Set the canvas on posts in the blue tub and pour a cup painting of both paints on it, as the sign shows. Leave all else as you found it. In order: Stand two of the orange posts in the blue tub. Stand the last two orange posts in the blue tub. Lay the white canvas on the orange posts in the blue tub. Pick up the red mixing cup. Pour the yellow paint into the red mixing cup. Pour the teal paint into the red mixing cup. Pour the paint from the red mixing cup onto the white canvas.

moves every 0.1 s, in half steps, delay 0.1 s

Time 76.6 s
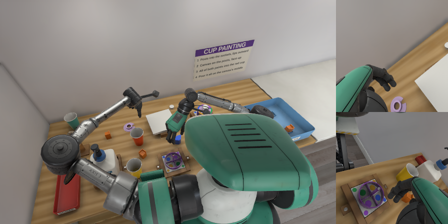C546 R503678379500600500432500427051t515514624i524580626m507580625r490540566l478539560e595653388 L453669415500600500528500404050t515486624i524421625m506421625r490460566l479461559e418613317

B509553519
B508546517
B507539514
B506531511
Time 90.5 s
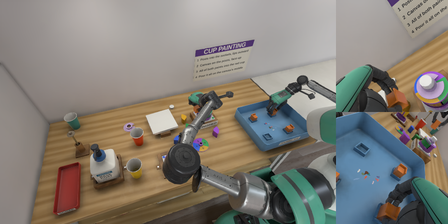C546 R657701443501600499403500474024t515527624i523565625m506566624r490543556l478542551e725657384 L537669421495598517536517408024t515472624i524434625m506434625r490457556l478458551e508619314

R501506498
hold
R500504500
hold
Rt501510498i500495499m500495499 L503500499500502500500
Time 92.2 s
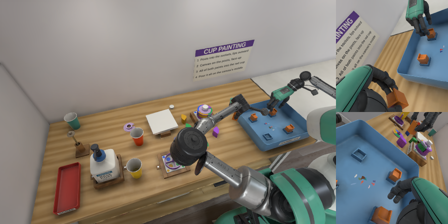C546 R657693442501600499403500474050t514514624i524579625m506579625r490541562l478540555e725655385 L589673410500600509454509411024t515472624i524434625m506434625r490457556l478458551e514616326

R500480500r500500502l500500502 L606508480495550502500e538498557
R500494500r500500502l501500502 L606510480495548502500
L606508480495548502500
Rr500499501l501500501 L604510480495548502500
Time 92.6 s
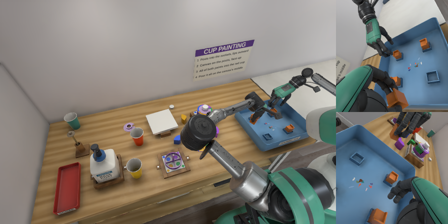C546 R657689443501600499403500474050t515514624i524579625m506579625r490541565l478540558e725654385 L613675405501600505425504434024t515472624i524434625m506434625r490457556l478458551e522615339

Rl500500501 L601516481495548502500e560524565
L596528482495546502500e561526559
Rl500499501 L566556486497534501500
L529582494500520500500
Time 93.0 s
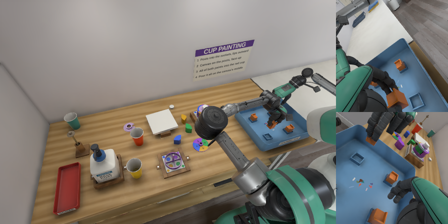C546 R657689443501600499403500474050t515514624i524579625m506579625r490540566l478540559e725653385 L634680400500600500407500464024t515472624i524434625m506434625r490457556l478458551e535620353

L505582498500510500500
L500560500e505526509
L500532500
R503498499 L500510500
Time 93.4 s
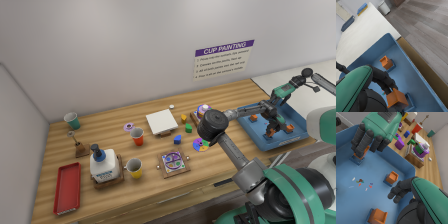C546 R657690442501600499403500474050t515514624i524579625m506579625r490540566l478539560e725653385 L636696400500600500405500470024t515472624i524434625m506434625r490457556l478458551e539629357

hold
hold
hold
hold
L499500497
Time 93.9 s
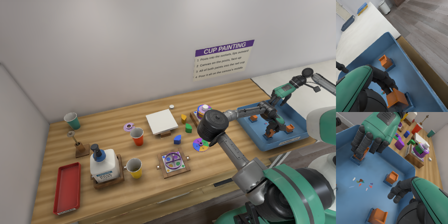C546 R657689442501600499403500474050t515514624i524579625m506579625r490540566l478539560e725653385 L636696400500600500405500470024t515472624i524434625m506434625r490457556l478458551e539629357

L500500496500498500500
L499502497
L499506497
L499510497
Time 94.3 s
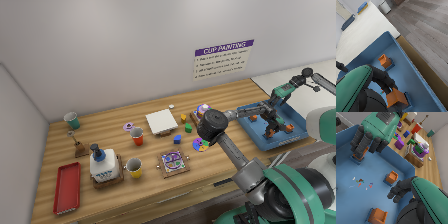C546 R657689442501600499403500474050t515514624i524579625m506579625r490540566l478539560e725653385 L636697400500600500405500469024t515472624i524434625m506434625r490457556l478458551e539629357

L500512500
L500510500
L500510500
L501512498
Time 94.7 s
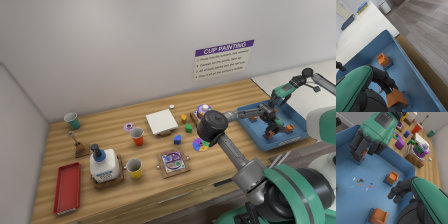C546 R657689442501600499403500474050t515514624i524579625m506579625r490540566l478539560e725653385 L636699399500600500405500469024t515472624i524434625m506433625r490457556l478458551e539630357

L498512499
L498510499
L498508499
hold
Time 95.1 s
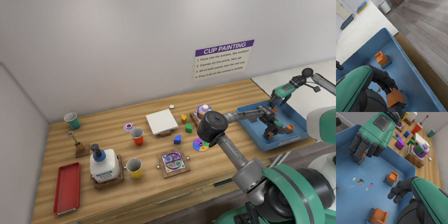C546 R657689443501600499403500474050t515514624i524579625m506579625r490540566l478539560e725653385 L636701400500600500405500469024t515472624i524434625m506433625r490457556l478458551e539631357

hold
R484490497495510497500t500496500i500504500m500505500 L501502498t501494499i500504499m500503499
R468482494488522497500t500490500i500510500m500510500 L501500498t500499500i500501500m500501500
R453474492485532495500t500486500i500515500m500515500e485488513 Lt500501500i500499500m500499500
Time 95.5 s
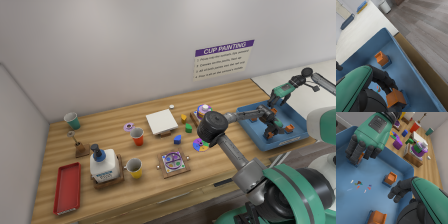C546 R655688442502600496402501480055t515512625i524581625m506582625r490540566l478539560e724653386 L636701400500600500405500469024t515473624i524434625m506433625r490457556l478458551e539631358

R443468489481540493500t500487500i500513500m500512500 L498498499t500501500i500498500m500498500
R439462490479544493500 L498496499t500502500i500498500m500498500
R437464489477544492500 L500492500t500502500i500497500m500497500
R437464489479544493500 L500476500t500507500i500493500m500493500r500502502l500501502
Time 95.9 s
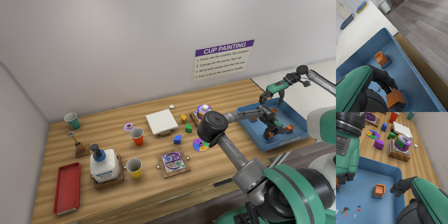C546 R643681440503598481401505509084t515497625i524596626m506596626r490540566l478539560e720651389 L636701399500600500405500469029t515475624i524431625m506431625r490457556l478458551e539631357

R439466490479544493500m500501500 L498456499500498500500t500513500i500488500m500488500r500501504l501503503e494474493
R440464488478546494500 L483436499500492500500t500514500i500487500m500488500r500503504l501502505e483464484
R440464486478546494500 L461426498499486497500m500492500r500501505l500501503e464462468
R440464488479544493500 L430440499498474495500r500500504l500500502e442468449
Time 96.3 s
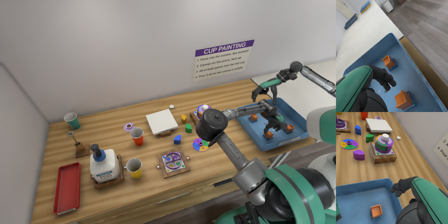C546 R628672436498593462411516543085t515497625i524596626m506596626r490540566l478539560e712648394 L632689399500600500407500464057t515489624i524417625m506417625r490460561l479461556e535624353

R438466487477544492500 L408458499498464495500r500500504l500500502e431476435
R438468487477546492500 L396468501496462494500r500500502e429482425
R440464488479546493500 L396468501496462494500r500500502l500500502
R444466488479544493500 L397470499496460494500r500500502
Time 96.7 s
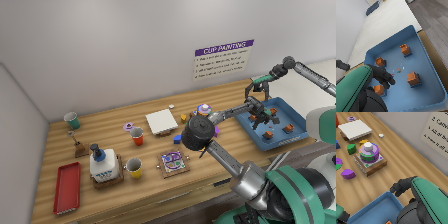C546 R614665434489586449432530566085t515497625i524596626m506596626r490540566l478539560e703643398 L610680400506600499421504439060t515491624i524416625m506416625r490459565l478461558e520620338

R446468488481540493500 L398470497496460494500l500500502
R456474491485534495500e468476507 L397470499496462494500l501500501e456500418
R468480492488524497500 L397470499496462494500e465502422
R485490495494512499500 L402470499496462494500e471504425
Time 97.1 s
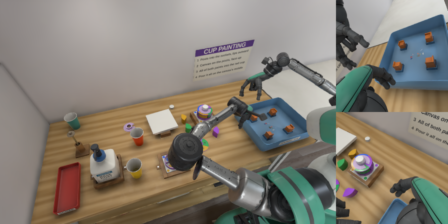C546 R604659432479580444450541576085t515497625i524596626m506596626r490540566l478539560e697640400 L591675400511599499439506421060t515491624i524416625m506416625r490460566l479461559e511621324

R496498498 L406472499495464496500
L425476501497470497500
R500500500500500500500 L447484500497478497500
L471492500
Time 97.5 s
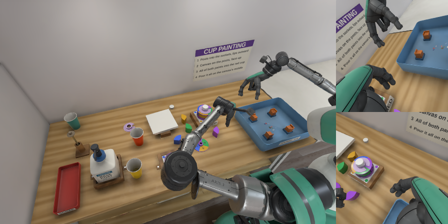C546 R603659431478579443452542577085t515497625i524596626m506596626r490540566l478539560e695638400 L573669400515599500461506408060t515491624i524416625m506416625r490460566l479461559e506623310

hold
hold
hold
hold
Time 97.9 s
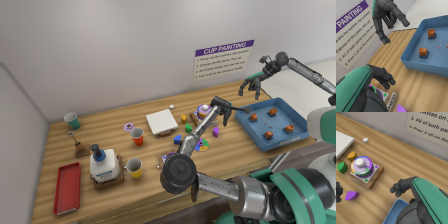C546 R603659431478579443452542577085t515497625i524596626m506596626r490540566l478539560e695638400 L570669400515599500463505407060t515491624i524416625m506416625r490460566l479461559e505623308

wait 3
B502503500
L501500498 B507510500
B515521499
B522531499
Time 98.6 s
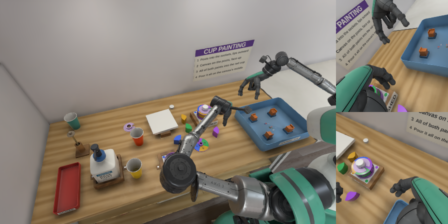C546 R601658432477579443452542577085t515497625i524596626m506596626r490540566l478539560e690638402 L568668401515599500463505407060t515491624i524416625m506416625r490460566l479461559e500623310

B528539499
B531544499
B533546499
B532545499
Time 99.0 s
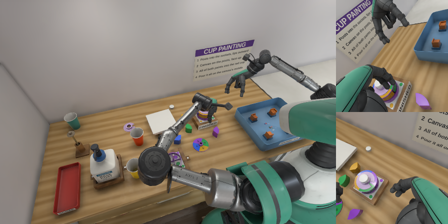C546 R583659438477579443453542577085t515497625i524596626m506596626r490540566l478539560e675639406 L550669407515599499463505407060t515491624i524416625m506416625r490460566l479461559e485623315

B529540499
B524534500
B518525500
B510515500
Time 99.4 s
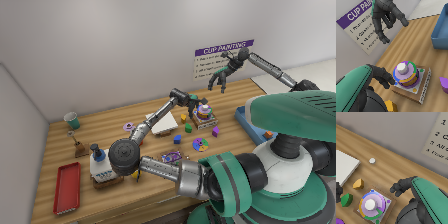C546 R561659445478579443453542577085t515497625i524596626m506596626r490540566l478539560e654638413 L529669414516599499463505407060t515491624i524416625m506416625r490460566l479461559e464623322

hold
hold
hold
hold
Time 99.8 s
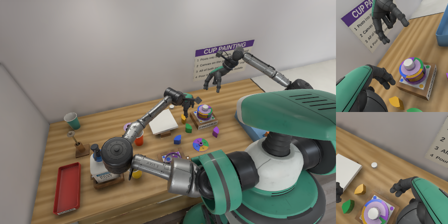C546 R558659446478579443453542577085t515497625i524596626m506596626r490540566l478539560e650638414 L525669415515599499463505407060t515491624i524416625m506416625r490460566l479461559e459623323

hold
L497500501
hold
hold
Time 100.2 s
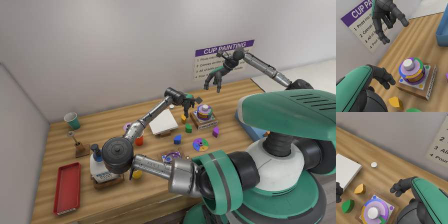C546 R558659446477579443453542577085t515497625i524596626m506596626r490540566l478539560e650638414 L525669415515599499463505407060t515491624i524416625m506416625r490460566l479461559e459623323

hold
hold
R485500500495510497500 L476506500499490497500
R470500499489522495500 L450512499499480497500
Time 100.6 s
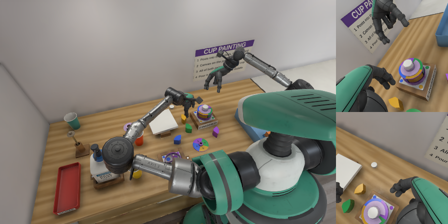C546 R558659446477579443454543578085t515497625i524596626m506596626r490540566l478539560e649638415 L525669415515599500464505407060t515491624i524416625m506416625r490460566l479461559e459624322

R455500497485534493500 L422518497498472495500
R444500496481540493500 L407522497496466494500
R438500496479544493500 L400524498496462494500
R439500494479544493500 L400524498498460495500
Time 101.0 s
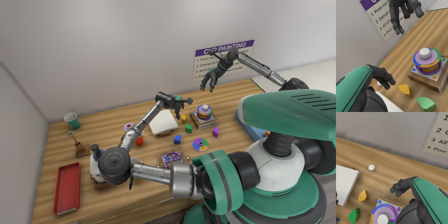C546 R547659446465573440477555580085t515497625i524596626m506596626r490540566l478539560e639636416 L508673415519598501486504401060t515491624i524416625m506416625r490460566l479461559e457630312

R440500492479544493500 L398524497498460495500
R441500490479546493500 L398524497496462494500
R440500486479546493500e448484494 L398524497496462494500
R441502484479544493500e447484491 L400524498497462497500
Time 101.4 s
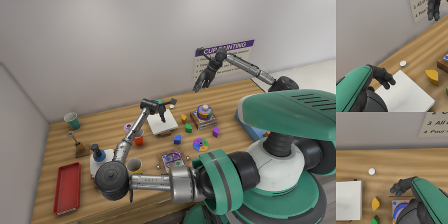C546 R534659445452566443503567574085t515497625i524596626m506596626r490540566l478539560e629635415 L488678415523597505512502401060t515491624i524416625m506416625r490460566l479461559e457633306

R442500482478544494500e448488489 L402522497497462497500
R441504480479546493500 L409522498498464495500
R442514478479546493500 L426518499497470497500
R441528475479544493500 L447512500499478497500
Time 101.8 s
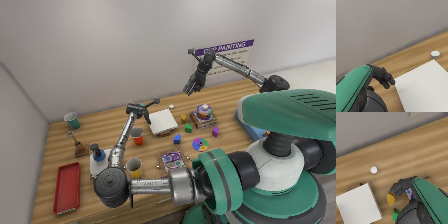C546 R521659441437561451530577557085t515497625i524596626m506596626r490540566l478539560e617632413 L467683415525596510540499408060t515491624i524416625m506416625r490460566l479461559e457635303

R443548476480544495500 L474504499
R447560476480542495500 L492500498
R459558479485532495500e465514486 L500498500499500502500
R472542485491522496500e478500490
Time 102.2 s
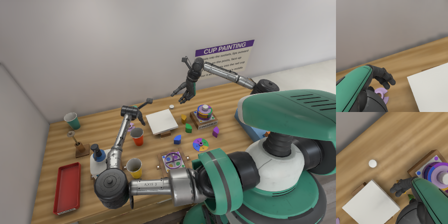C546 R507670436426557466550582528085t515497625i524596626m506596626r490540566l478539560e604635409 L459685415525596512548498412060t515491624i524416625m506416625r490460566l479461559e457636303

R486522492495512497500e487498494 Le500494500
Re499500497 L503500499500500500500
hold
hold
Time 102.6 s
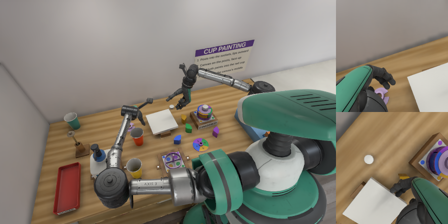C546 R504675434424558469554582521085t515497625i524596626m506596626r490540566l478539560e603635408 L460684416525596511548498413060t515491624i524416625m506416625r490460566l479461559e457635303

R496524500e501500498 L509522504
R490550498500502500500e499508497 L519546507
R486562496 L522562506
R485562493 L521562507
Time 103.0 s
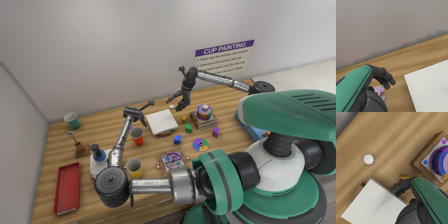C546 R502682434424557470554582521085t515497625i524596626m506596626r490540566l478539560e602637408 L462691416525596511548498413060t515491624i524416625m506416625r490460566l479461559e457635305

R485544493 L519546507
R487520494 L515522505
R487506494 L514506504
R490502493 L514500504
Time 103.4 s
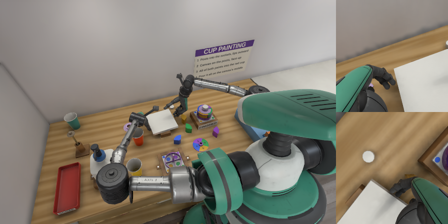C546 R499690433424557470554582521085t515497625i524596626m506596626r490540566l478539560e599640406 L466699418525596511549498413060t515491624i524416625m506416625r490460566l479461559e457636307

R493500497
Ri500499500 L505498503500502500500
Rm500498500 L504500502t503501500
Ri500498500m500497500
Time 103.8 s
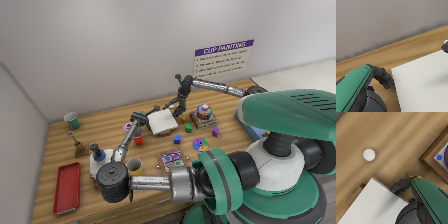C546 R498690432424558470554581521086t515497625i524598625m506598625r490540566l478539560e598640405 L467700418525596511548497412059t513490624i523415625m506416625r490460566l479461559e457636308

Lt503497500i501503500m500502500
R495500496 L505498503t502495500i501505500m500504500
R494500495i500498501m500496501 L507498503t502499500i501501500m500500501
Ri500497501 Lt502494500i501503500m500501500r500500499
R494496495 L506494501t503492500i501505500m500503499r500500497l500500497
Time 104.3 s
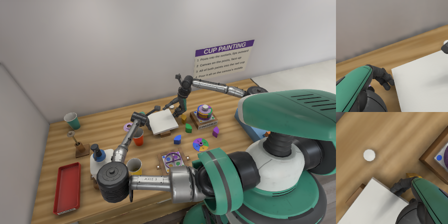C546 R498690432425559470555581521086t515497625i524598625m506598625r490540566l478539560e597640405 L467700418525596511548498413056t512488624i522416625m506418626r490460566l479461559e457636308

R494478495m500495501 L506476501
R494456495 L507456503t503494500i501506500m500503500r500500497
R498438495m500494501 L512440503t503496500i501506500m500502500r500500497l501499498
R503430493i500495501m500493501 L517428501t503496500i502506500m500502500l501499498
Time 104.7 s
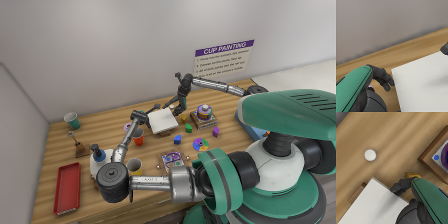C546 R498686432425559470555581521087t515497625i524598625m506599625r490540566l478539560e597638405 L467695418525596511549497413048t513482624i522417625m506421624r490460563l479461556e457635307

R511422494500500504500e520456509 L523420502t503499500r500500497l500500498
R518416495m500492500e526446510 L530414503t502501500r500499498l500499498
R526414496498500504500m500491500e529448509 L540412505t502502500m500499500l500499500
R535418496i500495500 L550418505501504498500t502502501i502504500r499499501l500500501e504474515
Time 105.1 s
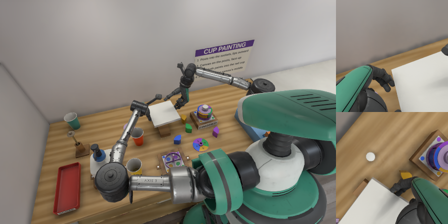C546 R501670433424559471555581521086t515497625i524597625m506599625r490540566l478539560e601629407 L470679418525596511549498413045t513480624i522418625m506423625r491459560l479460554e457633306

R552432497498500504500m500491500 L565432508t502502501i502503500r499500502l500501502e504472520
R567450498 L580448508t502502501r500500502l500501502e504472524
R577472500498500504500 L592472509500506500500t503502500m500499501r500500502l500501502
R582486503 L598484512r500500502
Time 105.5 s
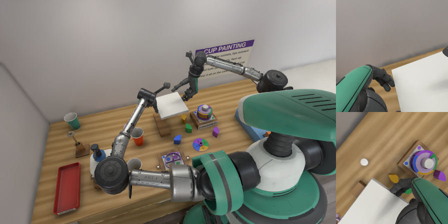C546 R516655433424559472555581521085t515497625i524596625m506597625r490540566l478539560e618622412 L484664420525596511548498412046t512482624i522419625m506422625r490459562l478460556e458627312

R583492501497500505500m500491501 L601492511t503503500i502502500l501500502
R584498499i500496501 L600496508501504498500
R584498499498500504500 L600496507r500500501e513470548
R581498500m501490501 L598498507501506498500e517466550
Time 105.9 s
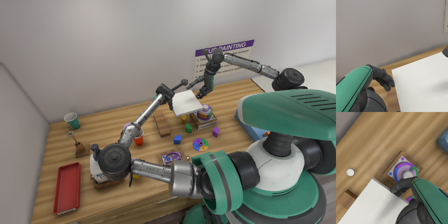C546 R533654434424559473555581520085t515497625i524596625m506598625r490540566l478539560e633623414 L501663421524596511547498412047t512482624i522419625m506421626r490459563l479460558e459623319

R569498499498500504500 L584498508
R551500499 L568498505
R523500497m500489500 L543500502
R503498495i499495501
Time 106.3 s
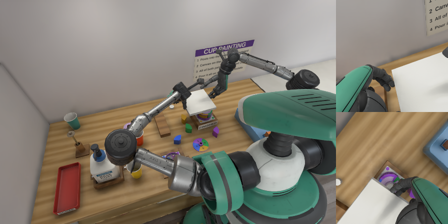C546 R550654435424559474556581520086t515497625i524597625m507598625r490540566l478539560e649625413 L518663422524596511546498411047t512482624i521419625m506421626r490459564l479460558e462617329

L509498500
hold
Rm500489501 Lr500501501
B498495500
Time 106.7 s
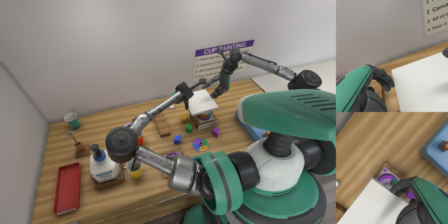C546 R551654435424559473556581520085t515497625i523596625m506597625r490540566l478539560e649625413 L518664422525596511546498411047t512482624i521419625m506421626r490459564l479460558e462617329

B493487500
Ri500496501m500488500 B488479500
B484471500
B481464500
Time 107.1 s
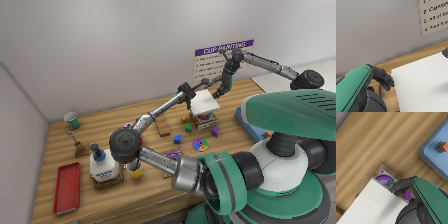C546 R555655435424559473556580519085t515497625i523596625m506597625r490540566l478539560e655625412 L523664422525596510546498411047t511482624i521419625m506421626r490460565l479460558e468617328

Ri501496501 B478458500
R494498495497500505500m501488500 B476455500
B475454500
B475455500
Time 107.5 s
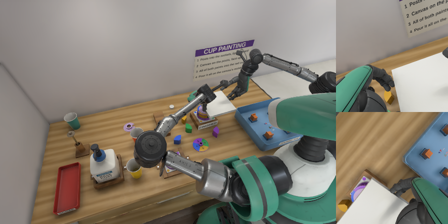C546 R576654431424559473556581519085t515497625i524596626m506597625r490540566l478539560e674625409 L543664418525596511546498411047t511482624i521419625m506421626r490460565l479460558e488617324

B476456499
B478459499
B481465500
Ri499496501m500487500 B485472500
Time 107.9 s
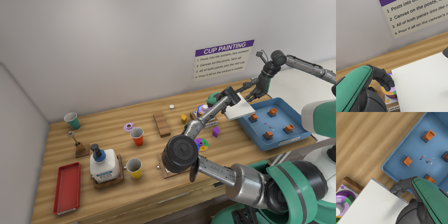C546 R598654426424559474556581519085t515497625i524596626m507597625r490540566l478539560e696625404 L566663414525596511546498411047t511482624i521419625m506421626r490460565l479460558e509617320

B489480500
R483500494i499497500 B494488500
Rm499487500
hold
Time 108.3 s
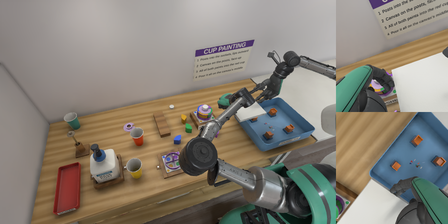C546 R609654424424559474556581519085t515497625i523596626m507596625r490540566l478539560e706625402 L576663411524596511546498411047t511482624i521419625m506421626r490460565l479460558e520617318

hold
hold
hold
Ri501497501
